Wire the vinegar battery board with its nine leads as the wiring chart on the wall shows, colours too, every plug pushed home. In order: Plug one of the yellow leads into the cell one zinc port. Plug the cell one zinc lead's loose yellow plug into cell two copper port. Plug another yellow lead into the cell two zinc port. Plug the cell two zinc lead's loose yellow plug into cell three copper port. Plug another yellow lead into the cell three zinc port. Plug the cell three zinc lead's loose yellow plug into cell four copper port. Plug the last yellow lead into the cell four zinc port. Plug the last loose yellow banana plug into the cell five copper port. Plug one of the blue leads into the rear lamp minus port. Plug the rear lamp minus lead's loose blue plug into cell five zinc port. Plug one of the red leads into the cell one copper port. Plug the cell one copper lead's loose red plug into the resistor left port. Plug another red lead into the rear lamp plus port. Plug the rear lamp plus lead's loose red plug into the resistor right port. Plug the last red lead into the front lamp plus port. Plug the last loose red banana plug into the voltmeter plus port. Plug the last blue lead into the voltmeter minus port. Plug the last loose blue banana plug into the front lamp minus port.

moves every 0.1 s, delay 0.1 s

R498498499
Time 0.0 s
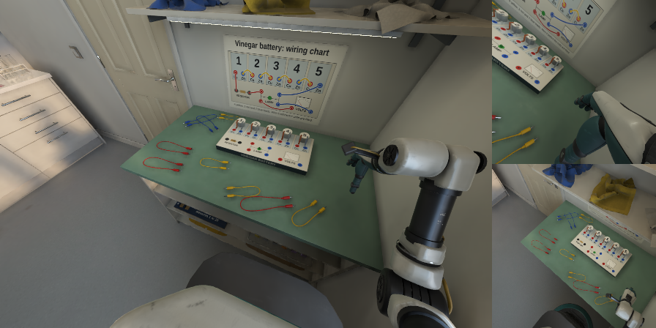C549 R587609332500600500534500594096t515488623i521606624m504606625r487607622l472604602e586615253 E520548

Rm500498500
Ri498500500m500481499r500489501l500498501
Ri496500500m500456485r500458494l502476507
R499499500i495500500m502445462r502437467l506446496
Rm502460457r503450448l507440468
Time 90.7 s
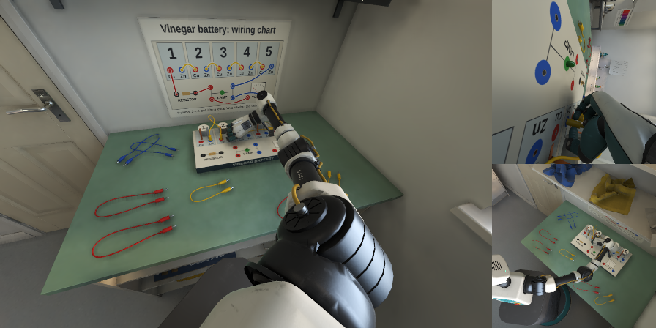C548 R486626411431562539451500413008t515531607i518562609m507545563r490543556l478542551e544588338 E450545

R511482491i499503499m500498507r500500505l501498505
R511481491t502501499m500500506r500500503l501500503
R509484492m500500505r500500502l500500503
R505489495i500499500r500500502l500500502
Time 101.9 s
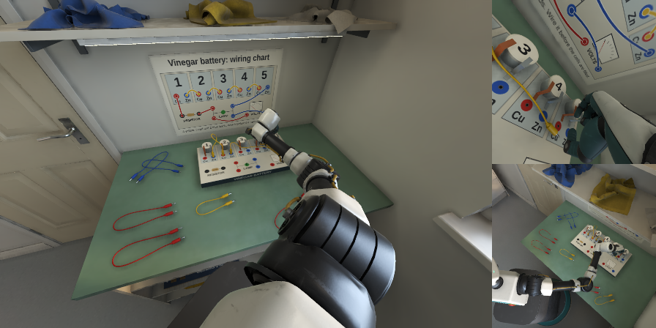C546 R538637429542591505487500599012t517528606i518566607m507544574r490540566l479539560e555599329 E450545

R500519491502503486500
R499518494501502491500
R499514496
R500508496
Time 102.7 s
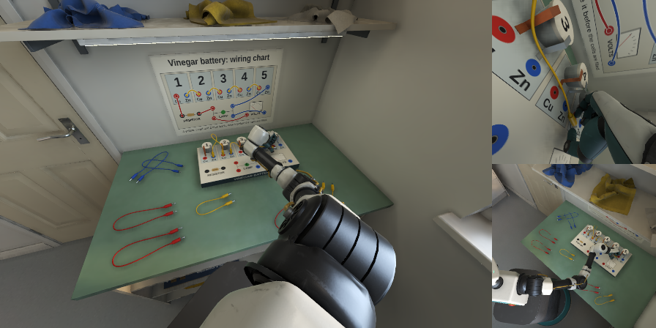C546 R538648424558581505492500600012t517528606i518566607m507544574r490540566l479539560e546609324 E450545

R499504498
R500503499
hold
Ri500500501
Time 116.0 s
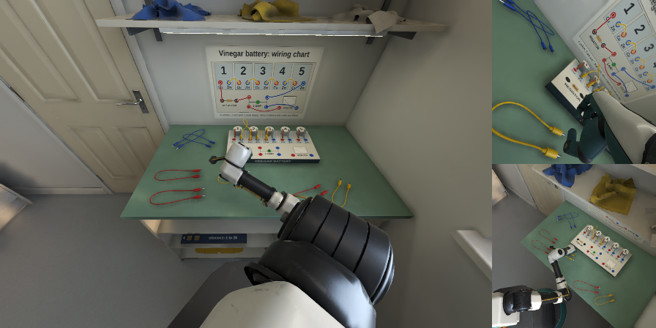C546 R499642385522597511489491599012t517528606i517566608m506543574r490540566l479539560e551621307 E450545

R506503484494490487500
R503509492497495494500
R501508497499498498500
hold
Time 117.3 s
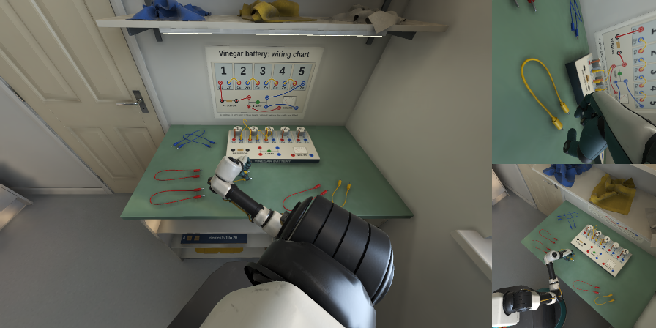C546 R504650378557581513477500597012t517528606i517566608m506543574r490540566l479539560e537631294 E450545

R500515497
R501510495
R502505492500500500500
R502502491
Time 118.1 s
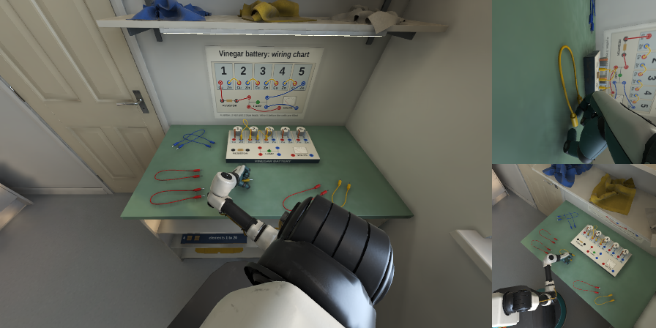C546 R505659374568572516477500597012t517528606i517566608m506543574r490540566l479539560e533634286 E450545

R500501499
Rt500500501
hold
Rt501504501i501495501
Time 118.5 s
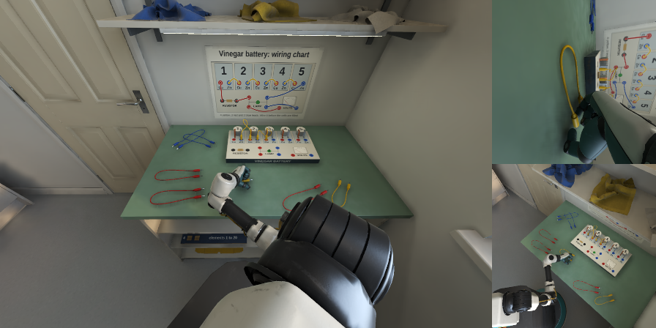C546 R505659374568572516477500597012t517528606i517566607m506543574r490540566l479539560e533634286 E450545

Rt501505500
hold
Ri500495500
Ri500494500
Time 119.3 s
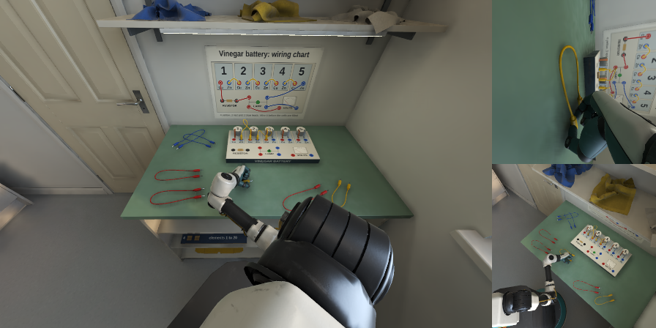C546 R505659374568572516477499597003t518534606i518559608m506543574r490540566l479539560e533634286 E450545

Rt501503497i501495497m500500498r500500498l500500498
Rt501507495i501492495m500500497r500500497l500500497
Rm500500497
Rt501508497m500500497r500500497l501500497
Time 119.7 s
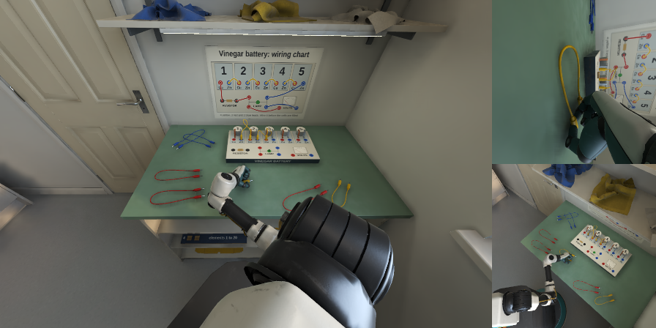C546 R505659374568572516477500597002t517534605i518558607m506543572r490540564l479539558e533634286 E450545

Rm500500497r500500497
Rm500500497l501501498
Rm500500497r500500497l500500498
hold
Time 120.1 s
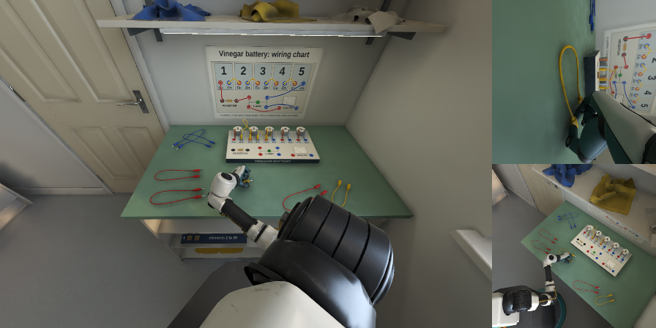C546 R505659374568572516477500597002t517534606i518558607m506543568r491540561l479540555e533634286 E450545

Rm500500497r500501497l500500498
hold
hold
Rm500501498r499501499l500501499
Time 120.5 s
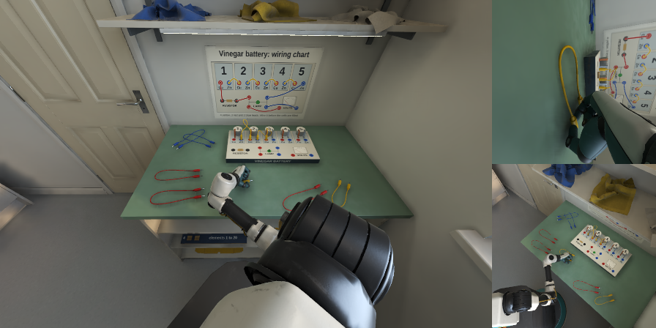C546 R505659374568572516477500597002t517534606i518558607m506543565r491541558l479540553e533634286 E450545

hold
hold
R500500499m500501499r500501499l500501499
R500498499500500500500
R500493500501501500500
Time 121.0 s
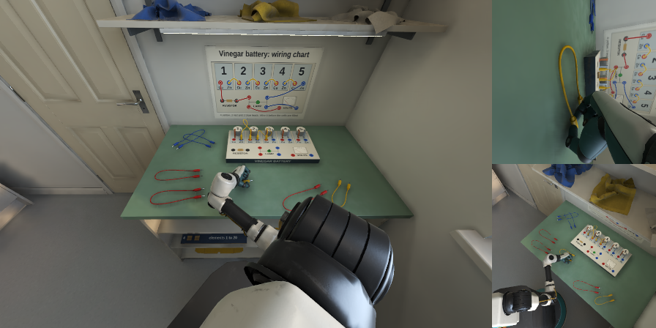C546 R505659374568572516477500597002t517534606i518558607m506545563r490542556l478541551e533634286 E450545

R500485501504502502500t501506497i501493498r500501499
R501476504508504505500t501504498i501496499
R503470505511507507500t501503498m500500501r500501500
R504466507514509509500r500500501l500500501
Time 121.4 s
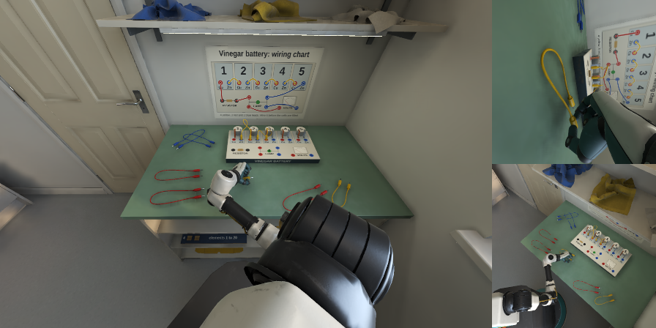C546 R506652375565574518482491598003t518534606i518558608m506545562r490543556l478542551e534634287 E450545

R504463508516510511500
R505458508519512514500m500499501
R506453509522513516500
R506450510524513519500
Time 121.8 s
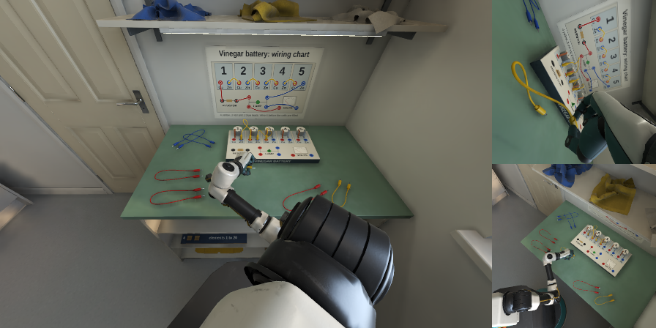C546 R508637379554579528501466594002t518534606i519558608m506545564r490543557l478542552e537632291 E450545

R506448511526513521500
R507448511528512522500
R508449511529512522500t500504498
R509448512529511522500
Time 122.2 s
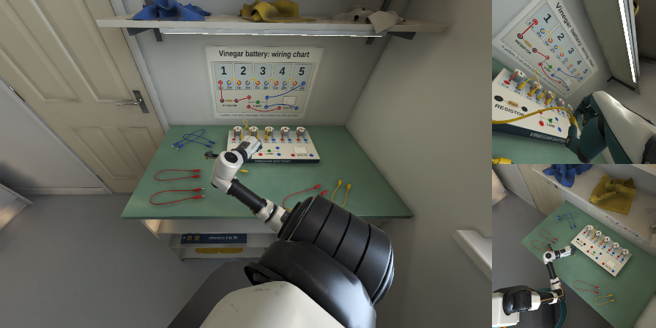C546 R510615385536578551532438572002t518534606i519558608m506544564r490543557l478542552e542628299 E450545

R510448513529510521500
R514451515529510520500t501503498
R518456517527510519500
R522463520525511518500
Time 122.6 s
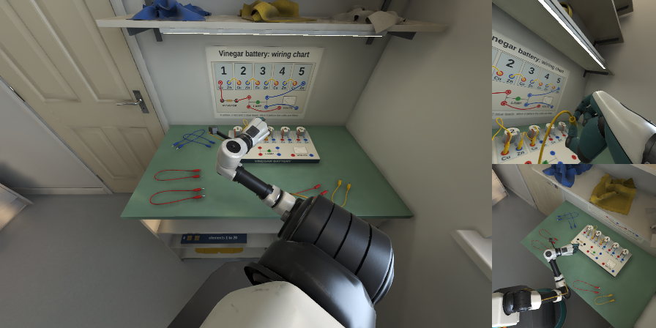C546 R515594392524561576561430537002t518534606i519558608m506544564r490543557l478542552e547622309 E450545

R526470522523512517500
R529475525520512516500
R532477528518512516500
R538481530516513517500
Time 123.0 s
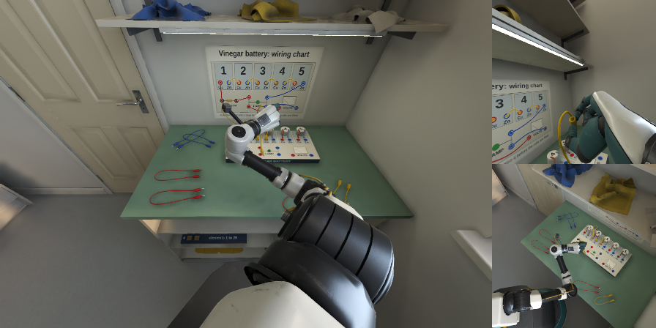C546 R526582403525541588581441504002t518534606i519558608m506544564r490543557l478542552e554611319 E450545

R543485531513514517500t500504498
R546489530509515518500t500505498i500495498m500501499
R548493528506516520500t501506497i501495497l501500499
R548495525504516523500t501507497i501494497r499501499
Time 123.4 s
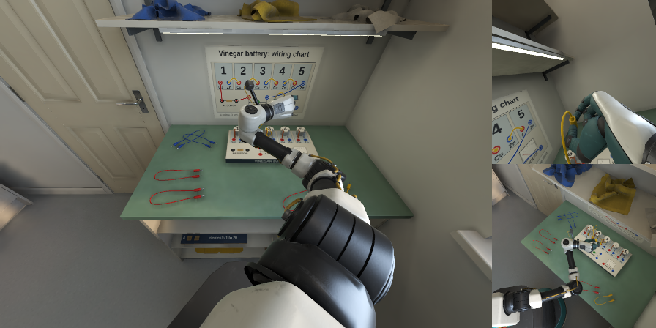C546 R545576416534533588591465478002t518534606i518558608m506545563r490543557l478542552e560597328 E450545

R547497522501515525500t501508496i501493496l500500499
R541504518498514527500t500509496i501491495
R535511514495513529500
R525517509493510529500t501509496
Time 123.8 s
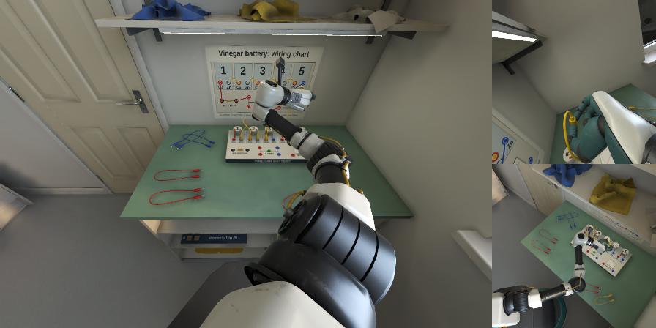C546 R564578425538546580590499457002t518534606i518558608m506545563r489543556l478542551e561585334 E450545

R517520504491508529500
R509524500490506528500
R502528498489504527500
R492532495488501525500
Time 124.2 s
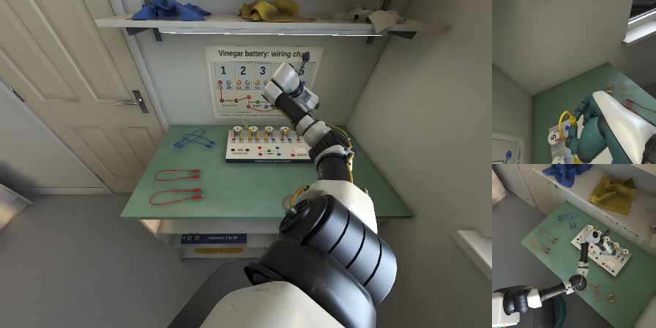C546 R570588427523569569579528446002t518534606i518558608m506545563r489543556l478542551e562577336 E450545

R484535493488498523500
R478536492488496520500
R475537491489494517500
R471538493491491513500t501508496i502492496
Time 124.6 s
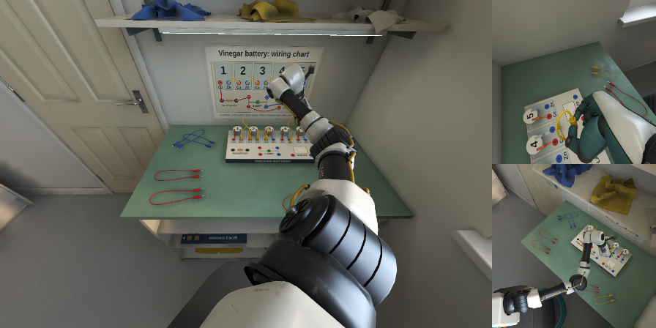C546 R562604425497583556569542441002t518534606i518558608m506545563r489543556l478542551e562575337 E450545

R473535496494488509500t500507497i501493497
R475533502498485506500t500506497i501494497
R479531507502482503500t500504499i501495498
R481527511505479499500r500500501l501500501
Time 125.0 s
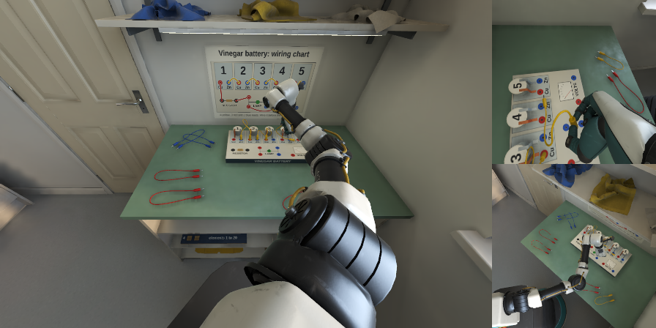C546 R551620425477585547574547452002t517534606i518558608m506545563r489543556l478542551e560581336 E450545

R483523514507477496500t501505498i501494497
R486520519509475493500t501506497
R490517522512472489500t501507496i501493496r500500499
R494514526514471485500t501508496l500500499
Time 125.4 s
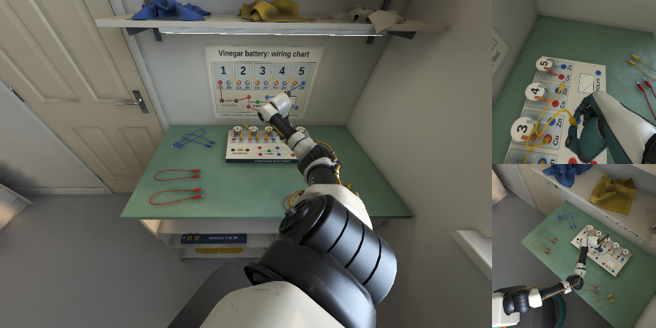C546 R544630432466582546588544485003t518534607i518557608m506545563r490543557l478542552e556589335 E450545

R497512527515472483500t501509495i502492495
R498511523513475484500t501510495i502491495
R499509517511480485500
R499508513509483486500
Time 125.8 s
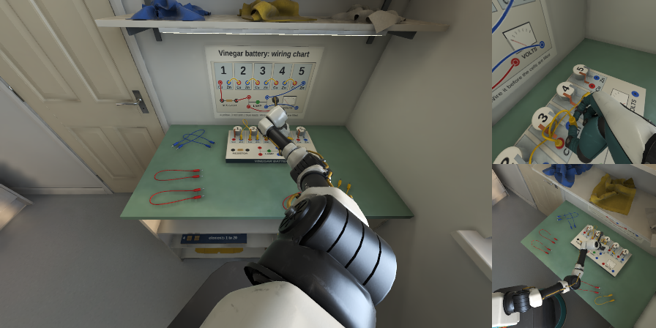C546 R542636443466581548593523528002t518534607i519557608m506545563r490543556l478542551e551596332 E450545

R498507511507485487500
R498507508506488490500
R498506505504491493500t501508496i501493496
R499506502503495495500t501507496
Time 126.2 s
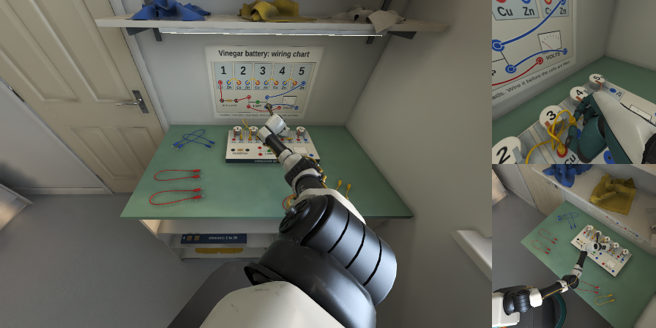C546 R542641448470582549588504547002t518534607i519557608m506545563r490543556l478542551e547599331 E450545

R499503500502498497500t500504498i500496498
R499501499501499499500l501500501
R500499499m500499501r500500501
hold
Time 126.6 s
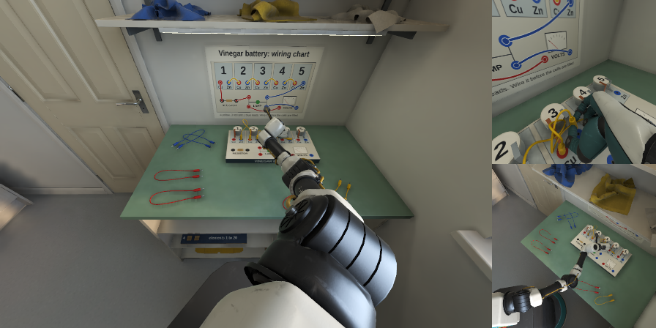C546 R541643449471582549586500551003t518534607i518557608m506545563r490543556l478542551e545601331 E450545

hold
R500497498
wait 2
R500496497
hold
R501497497
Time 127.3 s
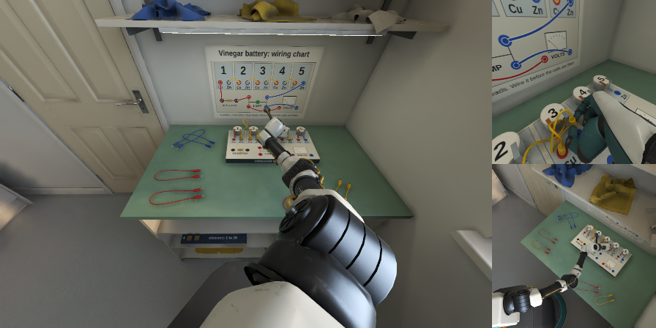C546 R542643449471582549586500551002t518534607i518557608m506544564r490543557l478542552e546601331 E450545

hold
hold
R499500498
R500503497
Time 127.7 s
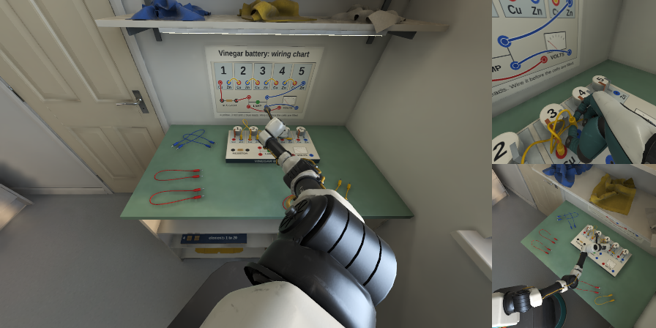C546 R542642449471582549586500551002t518534607i518557608m506544564r490543557l478542552e546601331 E450545

R500504497
R501504497
R500503497
R501502497
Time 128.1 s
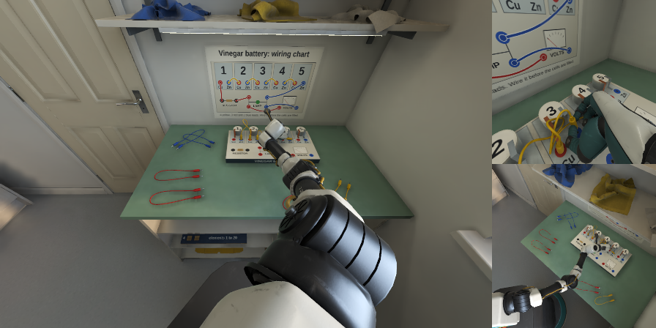C546 R542645448471582549586500551002t518534607i518557608m506544564r490543557l478542552e546601331 E450545

R500501497
R500501497
hold
Rt501505498
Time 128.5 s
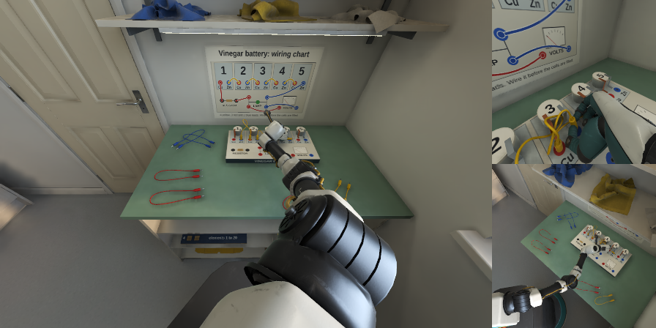C546 R542646448471582549586500551002t518534606i518557608m506544564r490543557l478542552e546602330 E450545

Rt501506497i501495497
Rt501507497i501494497m500501499r500500499
Ri501493496
Rt501509496i502492496l500500499
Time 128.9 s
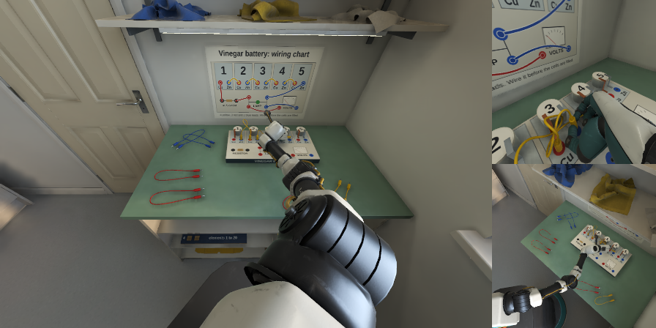C546 R542646448471582549586500551002t518534606i518557608m506545564r490543557l478542552e546602330 E450545

Ri502491496
R500499498
R500497498
R500495498
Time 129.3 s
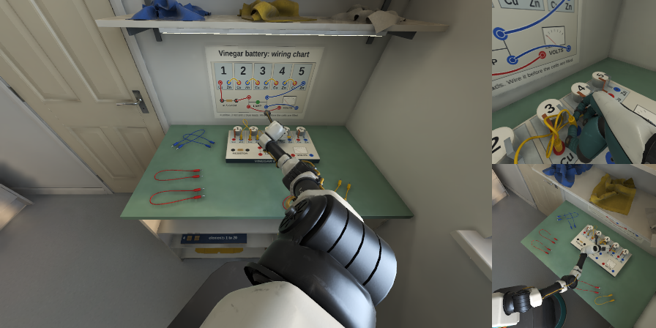C546 R542646448471582549586500551002t518534606i519557608m506545563r490543556l478542551e546602330 E450545

R500493499i500492496
R500492499t500506497i500495497
Rt500505498i501496498
R499496498m500500501l500500501
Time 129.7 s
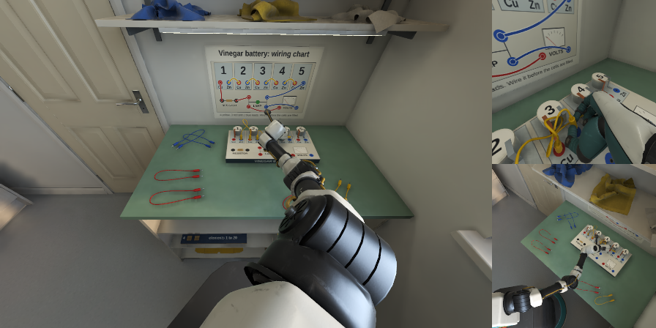C546 R542645448471582549586500551003t518534607i518557609m506545563r490543556l478542551e547601330 E450545

Rr500500501
hold
hold
hold
